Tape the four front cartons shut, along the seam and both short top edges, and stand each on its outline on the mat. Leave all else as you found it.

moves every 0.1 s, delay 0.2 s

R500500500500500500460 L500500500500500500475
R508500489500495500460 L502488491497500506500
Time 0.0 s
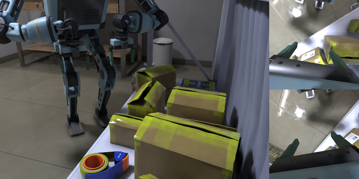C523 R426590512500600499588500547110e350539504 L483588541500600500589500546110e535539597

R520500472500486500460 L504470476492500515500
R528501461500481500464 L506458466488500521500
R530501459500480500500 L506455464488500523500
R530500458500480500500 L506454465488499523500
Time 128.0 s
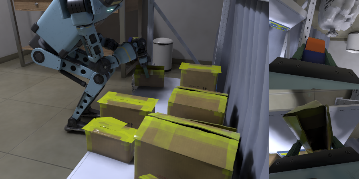C523 R523628602529596496515500599084e450596557 L500613673583547529467500594058e384567682

B499497499
B498492498
B496486496
B494481495
B493476493
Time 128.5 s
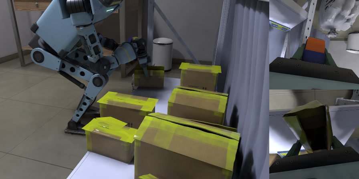C523 R523628600529596495514500599084e450596556 L500613671583547529467500594058e384567680

B492472492
B491469491
B490467491
B489466490
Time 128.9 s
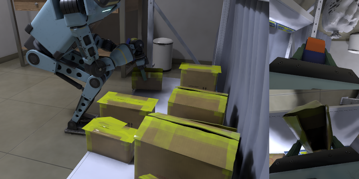C523 R518628588528596495516500599084e444596545 L497613660584547527469500595058e381567671

B489465490
B489465490
B490466490
B491469491
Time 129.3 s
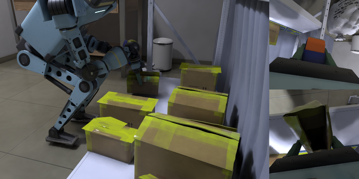C523 R510628571528596494519500598084e435596530 L491613643585547525472500596058e376567658

B492472492
B492475493
B494480494
B496485496
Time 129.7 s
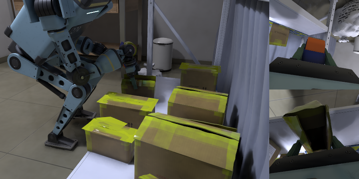C523 R503628554528596493522500598084e427596516 L486613627585547523474500597058e371567645

B497490497
hold
hold
hold
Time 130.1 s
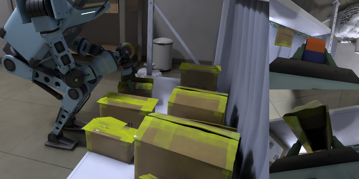C523 R499628546528596493523500597084e422596509 L483613619586547521476500597058e368567639

hold
hold
R516501509500496500500
R531503517500492500500
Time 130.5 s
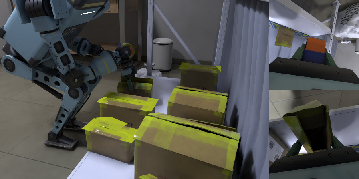C523 R499628546528596493523500597084e422596509 L483613619586547521476500597058e368567639

R532503517500492500500
R524505513500494500500
R514509507500496500500
R505512503
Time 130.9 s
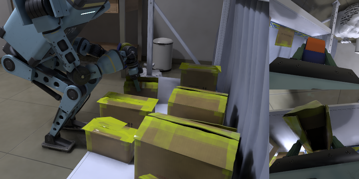C523 R509629552528596495515500599084e431593512 L483613619586547521476500597058e368567639

R501508500
R500502500500500499526
R500500500
R500498500
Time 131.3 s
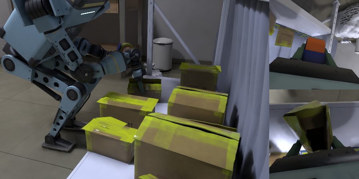C523 R513633554528596496511501599084e434592514 L483613619586547521476500597058e368567639

hold
R500497500 L502500500501502501500
R500492500 L510502500504509506500
R500485500 L520503500506518511500
